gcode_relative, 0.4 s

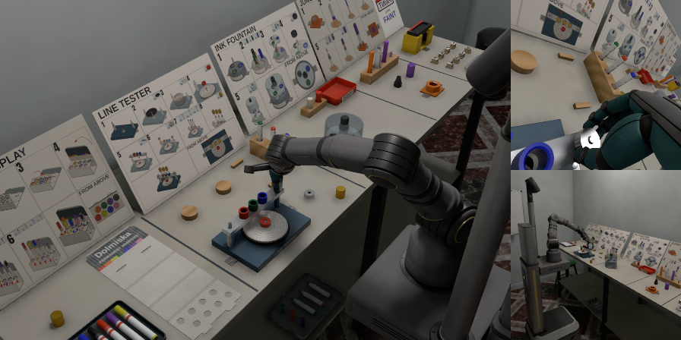R 490 34 933, 0 0 -100, 58 -81 0, 20, tips 13 22 105, 22 55 106, 5 55 105. Base. Camera -228 975 1920, 50 -60 -62, -77 -64 -1

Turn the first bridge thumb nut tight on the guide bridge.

G91 G1 X0.3 Y-0.1 Z-0.3 A0.0 B0.0 C0.0 S28.7
M100 (thumb) -0.9 -9.6 0.3
M100 (index) 0.7 7.7 -0.2
M100 (middle) 0.1 7.7 0.9
